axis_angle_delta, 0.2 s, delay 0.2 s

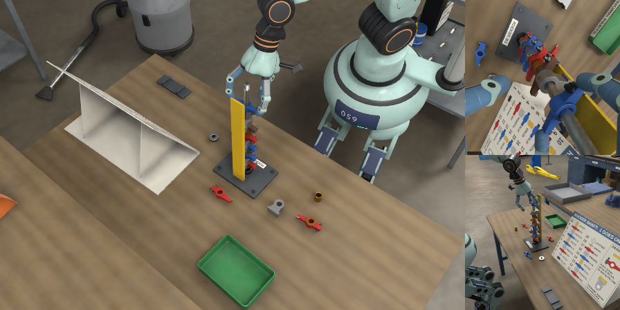R 361 -199 290, 33 -5 -94, 93 -13 33, 81, tips 0 -47 146, 43 23 147, -43 24 147. Base. Camera 1076 217 1171, -49 -33 -80, -53 85 -2

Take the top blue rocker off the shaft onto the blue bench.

position: 0.1 0.0 4.2; rotation: 0.15 0.99 0.00 15.1; gripper: 6.6; thumb: 0.0 0.0 0.0; index: -0.9 -0.1 -0.1; middle: 0.9 -0.1 -0.1
base: 0.0 0.0 0.0
